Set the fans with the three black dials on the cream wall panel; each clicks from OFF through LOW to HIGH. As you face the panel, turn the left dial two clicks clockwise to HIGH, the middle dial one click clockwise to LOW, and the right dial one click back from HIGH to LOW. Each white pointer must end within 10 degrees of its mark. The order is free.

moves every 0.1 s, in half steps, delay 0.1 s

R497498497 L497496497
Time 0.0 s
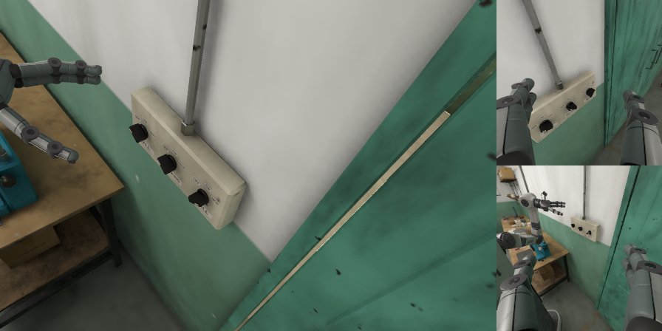C548 R497576197493524597600497508126t500425646i512574647m488574647e452632097 L456585336597523511506522403126t500575645i512426647m488426647e373657354

hold
hold
hold
hold
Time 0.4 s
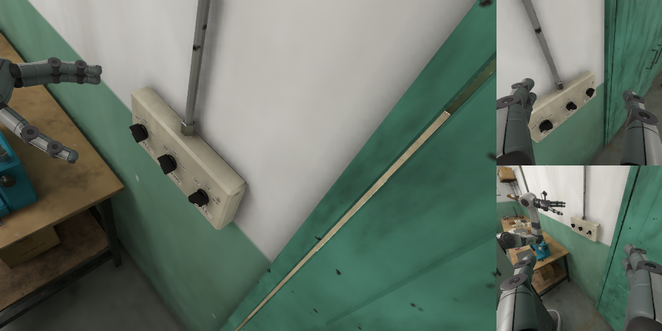C548 R497576197493524597600497508126t500425646i512574647m488574647e451632097 L456585336597523511506522403126t500575645i512426647m488426647e373657354

hold
hold
hold
hold
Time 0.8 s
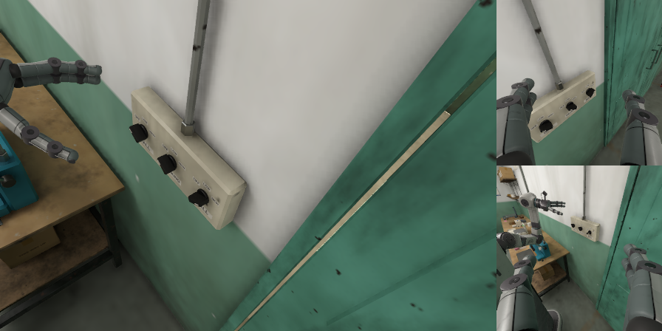C548 R497576197493524597600497508126t500425646i512574647m488574647e451632097 L456585336597523511506522403126t500575645i512426647m488426647e374657354

hold
hold
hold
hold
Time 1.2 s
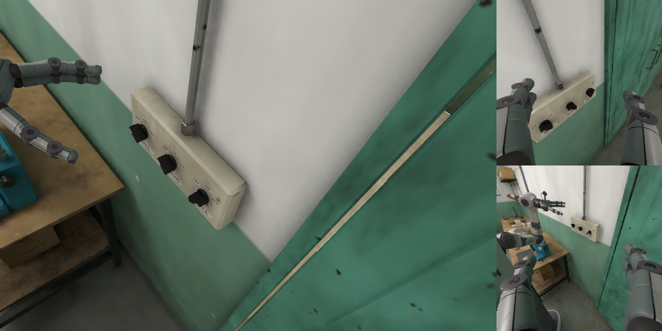C548 R497576197493524597600497508126t500425646i512574647m488574647e451632097 L456585336597523511506522403126t500575645i512426647m488426647e373657354

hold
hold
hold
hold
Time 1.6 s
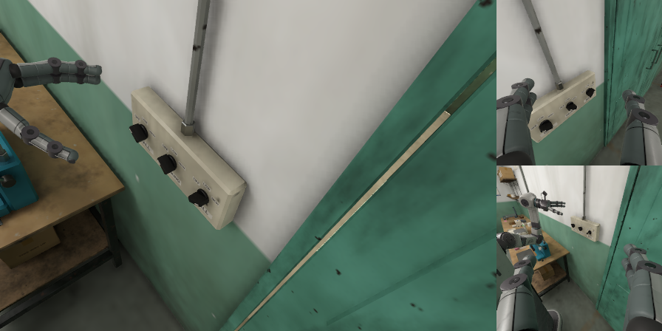C548 R497576197493524597600497508126t500425646i512574647m488574647e451632097 L456585336597523511506522403126t500575645i512426647m488426647e373657354

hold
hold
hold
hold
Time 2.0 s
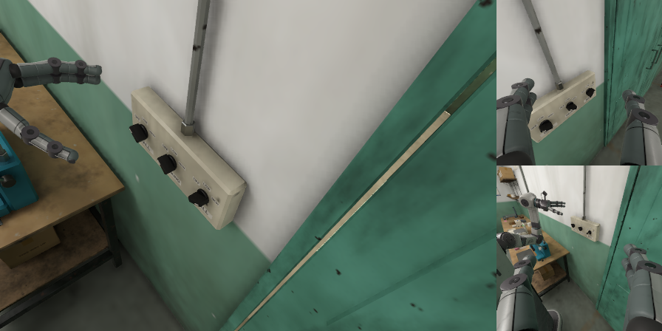C548 R497576197493524597600497508126t500425646i512574647m488574647e451632097 L456585336597523511506522403126t500575645i512426647m488426647e373657354

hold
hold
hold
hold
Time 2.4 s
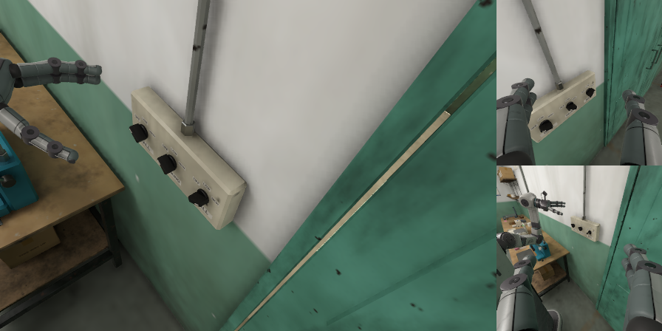C548 R497576197493524597600497508126t500425646i512574647m488574647e451632097 L456585336597523511506522403126t500575645i512426647m488426647e373657354

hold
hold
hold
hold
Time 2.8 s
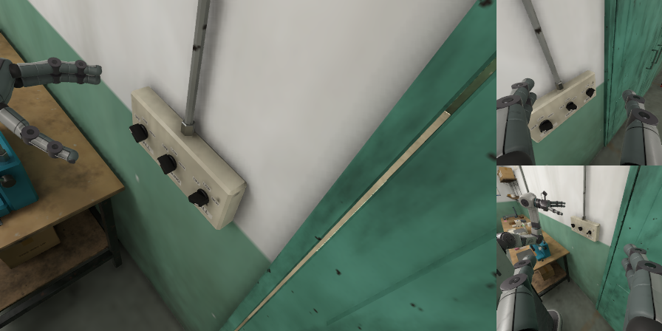C548 R497576197493524597600497508126t500425646i512574647m488574647e452632097 L456585336597523511506522403126t500575645i512426647m488426647e373657354

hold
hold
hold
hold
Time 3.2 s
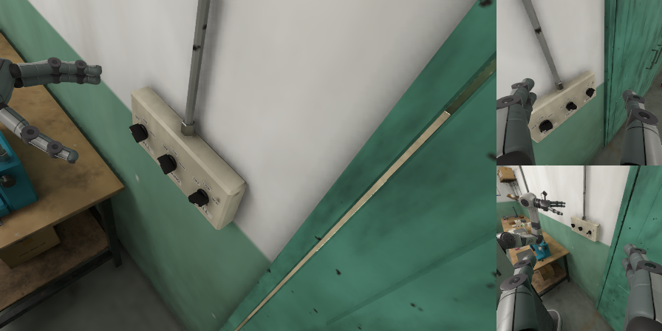C548 R497576197493524597600497508126t500425646i512574647m488574647e452632097 L456585336597523511506522403126t500575645i512426647m488426647e373657354

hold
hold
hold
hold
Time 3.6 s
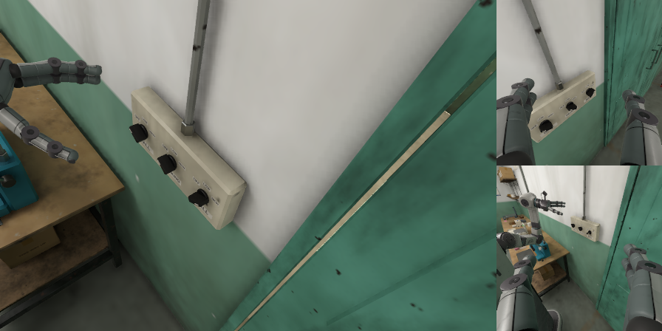C548 R497576197493524597600497508126t500425646i512574647m488574647e452632097 L456585336597523511506522403126t500575645i512426647m488426647e373657354

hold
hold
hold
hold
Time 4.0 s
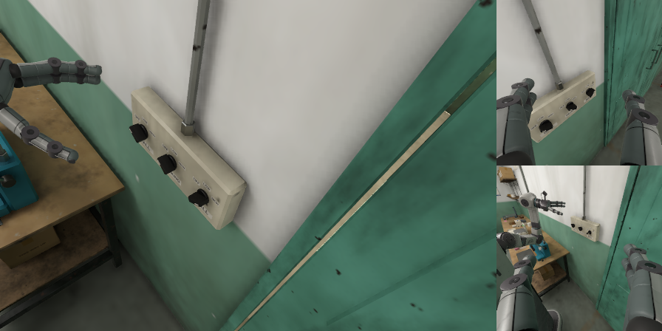C548 R497576197493524597600497508126t500425646i512574647m488574647e452632097 L456585336597523511506522403126t500575645i512426647m488426647e373657354

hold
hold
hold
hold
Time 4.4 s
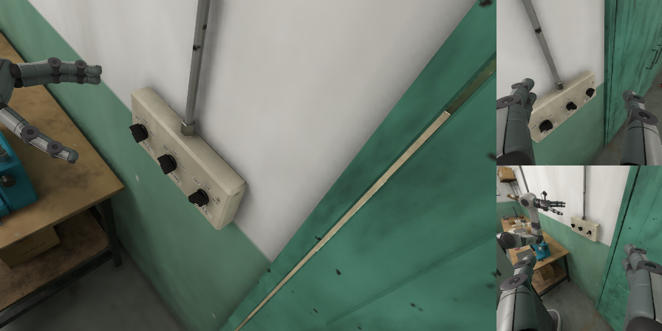C548 R497576197493524597600497508126t500425646i512574647m488574647e451632097 L456585336597523511506522403126t500575645i512426647m488426647e373657354

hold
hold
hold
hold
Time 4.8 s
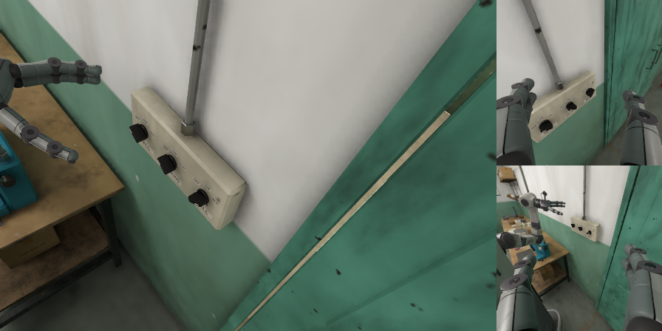C548 R497576197493524597600497508126t500425646i512574647m488574647e452632097 L456585336597523511506522403126t500575645i512426647m488426647e373657354

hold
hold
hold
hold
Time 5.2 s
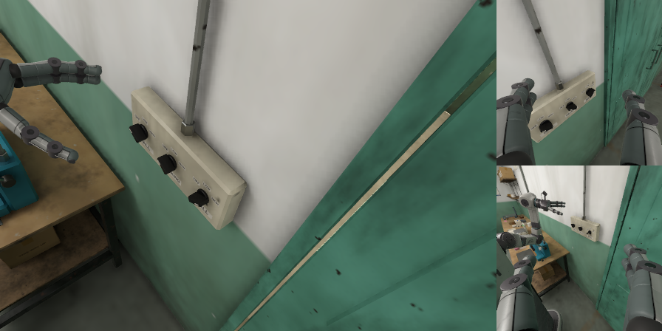C548 R497576197493524597600497508126t500425646i512574647m488574647e452632097 L456585336597523511506522403126t500575645i512426647m488426647e373657354

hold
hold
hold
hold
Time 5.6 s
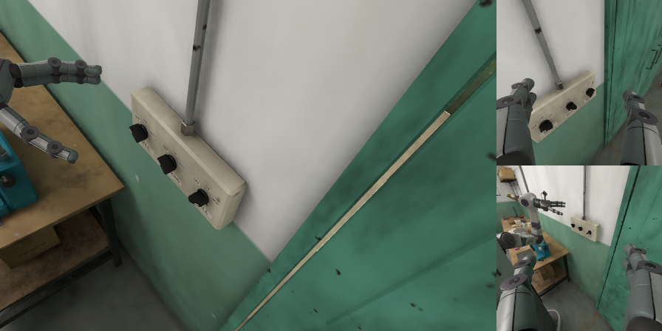C548 R497576197493524597600497508126t500425646i512574647m488574647e452632097 L456585336597523511506522403126t500575645i512426647m488426647e373657354

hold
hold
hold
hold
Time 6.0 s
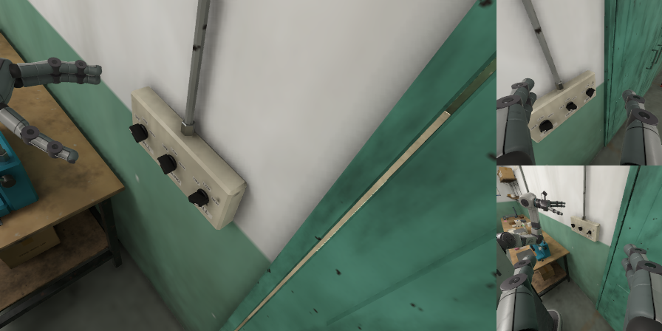C548 R497576197493524597600497508126t500425646i512574647m488574647e452632097 L456585336597523511506522403126t500575645i512426647m488426647e373657354

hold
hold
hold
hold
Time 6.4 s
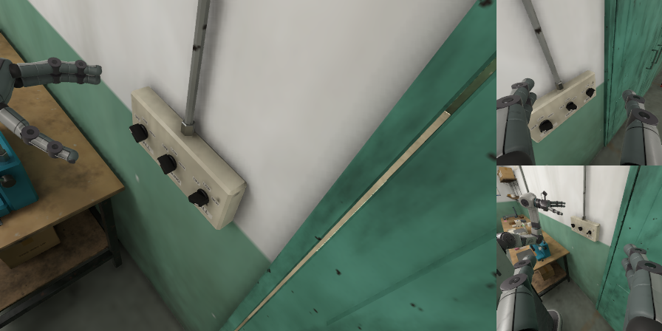C548 R497576197493524597600497508126t500425646i512574647m488574647e452632097 L456585336597523511506522403126t500575645i512426647m488426647e373657354

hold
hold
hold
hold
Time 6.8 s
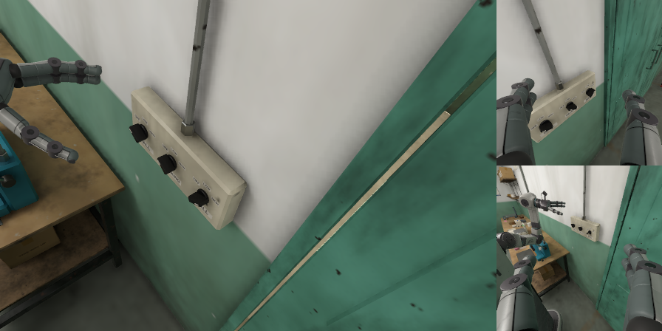C548 R497576197493524597600497508126t500425646i512574647m488574647e452632097 L456585336597523511506522403126t500575645i512426647m488426647e373657354

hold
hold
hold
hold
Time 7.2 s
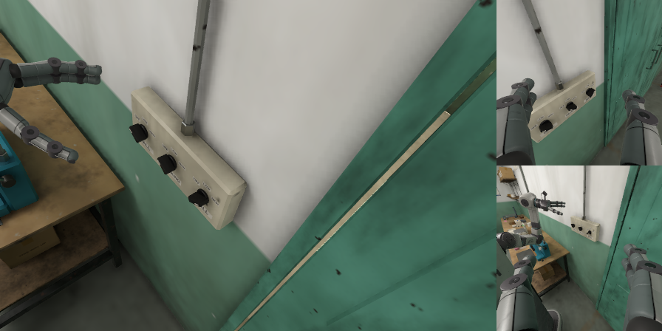C548 R497576197493524597600497508126t500425646i512574647m488574647e452632097 L456585336597523511506522403126t500575645i512426647m488426647e373657354

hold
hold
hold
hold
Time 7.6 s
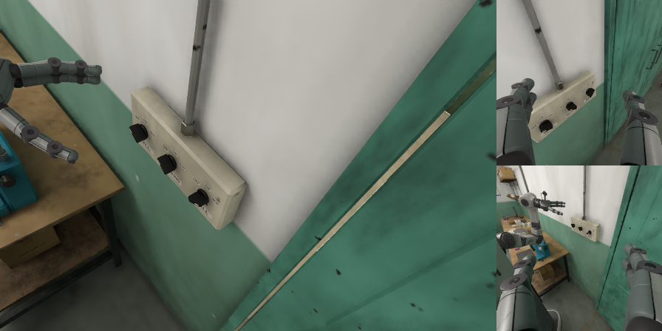C548 R497576197493524597600497508126t500425646i512574647m488574647e452632097 L456585336597523511506522403126t500575645i512426647m488426647e373657354

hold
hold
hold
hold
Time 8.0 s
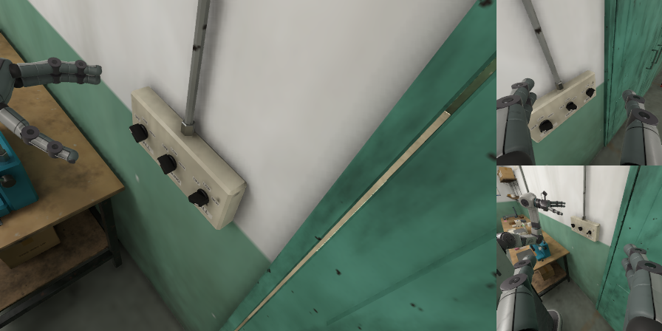C548 R497576197493524597600497508126t500425646i512574647m488574647e452632097 L456585336597523511506522403126t500575645i512426647m488426647e373657354

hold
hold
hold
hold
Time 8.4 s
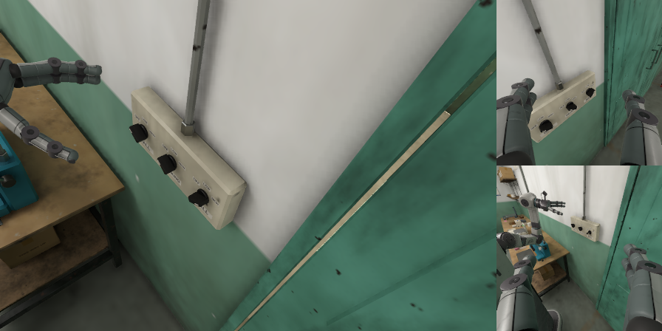C548 R497576197493524597600497508126t500425646i512574647m488574647e452632097 L456585336597523511506522403126t500575645i512426647m488426647e373657354

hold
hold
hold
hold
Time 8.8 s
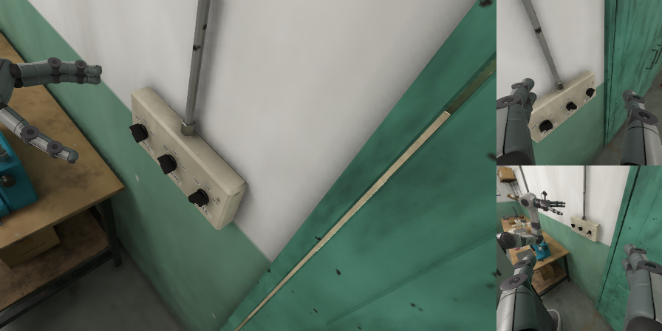C548 R497576197493524597600497508126t500425646i512574647m488574647e452632097 L456585336597523511506522403126t500575645i512426647m488426647e373657354

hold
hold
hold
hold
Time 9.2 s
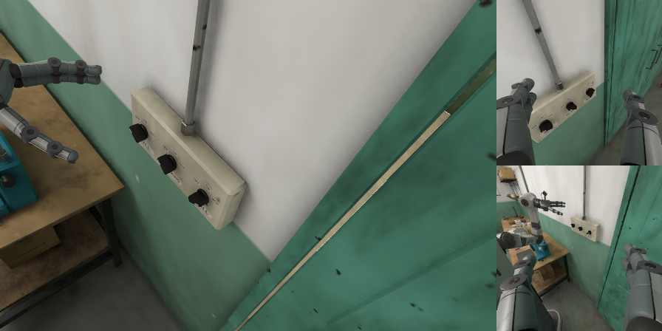C548 R497576197493524597600497508126t500425646i512574647m488574647e452632097 L456585336597523511506522403126t500575645i512426647m488426647e373657354

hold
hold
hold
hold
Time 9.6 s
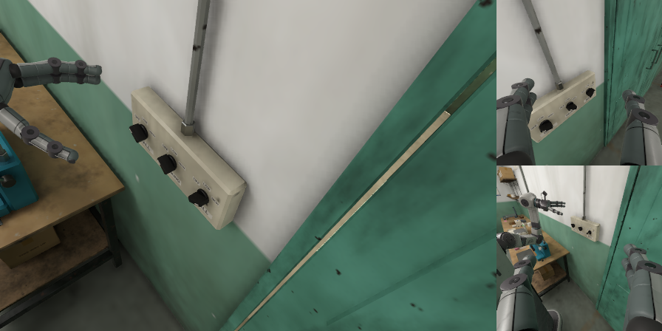C548 R497576197493524597600497508126t500425646i512574647m488574647e452632097 L456585336597523511506522403126t500575645i512426647m488426647e373657354

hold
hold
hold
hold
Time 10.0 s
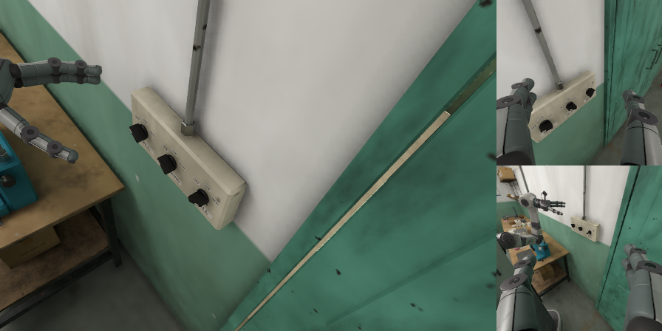C548 R497576197493524597600497508126t500425646i512574647m488574647e452632097 L456585336597523511506522403126t500575645i512426647m488426647e373657354

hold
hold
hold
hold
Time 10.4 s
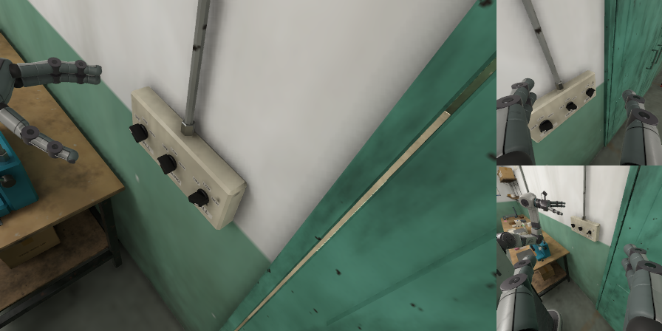C548 R497576197493524597600497508126t500425646i512574647m488574647e452632097 L456585336597523511506522403126t500575645i512426647m488426647e373657354

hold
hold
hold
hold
